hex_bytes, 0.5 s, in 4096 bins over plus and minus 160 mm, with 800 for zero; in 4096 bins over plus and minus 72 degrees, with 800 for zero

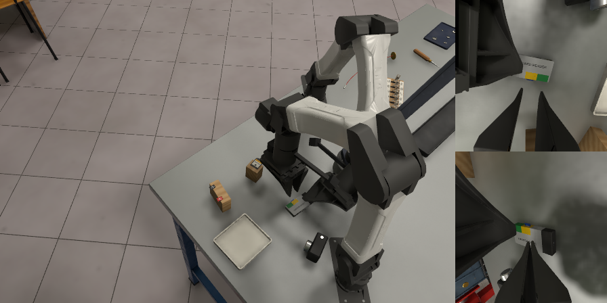R 207 804 445, -56 76 -33, 55 64 54, 2. L 169 784 452, 3 100 -9, -80 -3 -60, 23. Camera 834, 0 81 59, 100 0 0

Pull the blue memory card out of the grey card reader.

7EB8408467F48067E3F777F57E28AF8327507FCB10
